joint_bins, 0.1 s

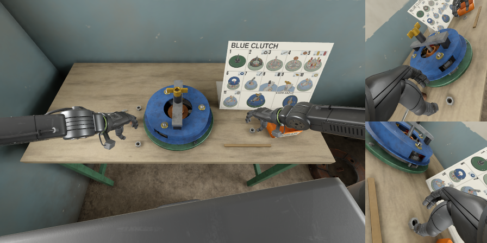R joints 82 84 -124 108 60 -14 17, 413 -368 871, 0 0 -100, 90 43 0, 42, tips 13 12 105, 20 67 106, 5 67 105, -8 34 55, -18 33 50. L joints 92 57 -122 127 39 -37 54, 423 139 944, -1 0 -100, -76 65 0, 43, tips 12 -11 105, 20 -67 106, 5 -67 106, -8 -34 55, -18 -32 50. Torso joints 802. Base. Camera 121 -12 1457, 52 -8 -85, -16 -99 0

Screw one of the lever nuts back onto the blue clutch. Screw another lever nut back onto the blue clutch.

127 127 128 126 128 130 129 135 128 128 128 128 128 128 128 128 128 128 128 128 128 128 128 117 125 130 122 118 130 132 136 128 128 128 128 128 128 128 128 128 128 128 128 128 128 128 128 128 128 128
